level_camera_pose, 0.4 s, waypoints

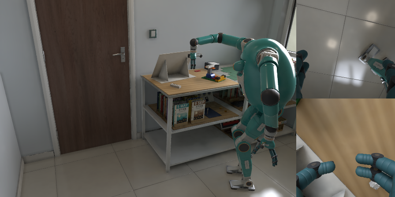R 402 555 2091, 0 100 1, -5 1 -100, 31, tips 0 -25 130, 12 23 131, -12 23 131. L 776 959 1301, 0 100 1, -53 -1 85, 126, tips 0 75 145, 12 -74 147, -12 -74 147. Base. Camera 1480, 0 38 93, 100 0 0
R601639773500600501495501400031t500500500i500500500m500500500 L694740575500600501447499585126t500500500i500500500m500500500 B500500500

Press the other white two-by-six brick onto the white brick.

R572644752500600501454501411031t500499500m500500501
